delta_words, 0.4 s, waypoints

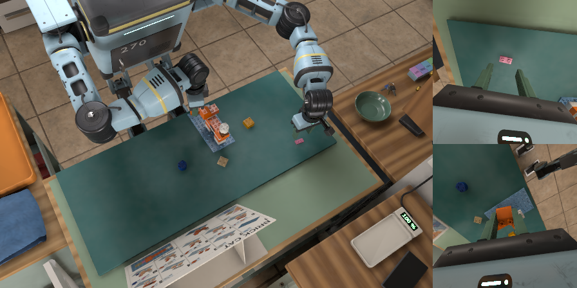R -30 1046 688, 0 100 2, -20 -2 98, 30. L 365 1149 660, 0 100 1, -92 1 -40, 49. Base. Camera 2019, 4 88 47, 100 -4 0

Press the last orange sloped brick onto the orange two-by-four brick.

R right 69 down 4 away 37 ccw 19 tipright 1 close 12 L right 0 tipaway 0 B500500500
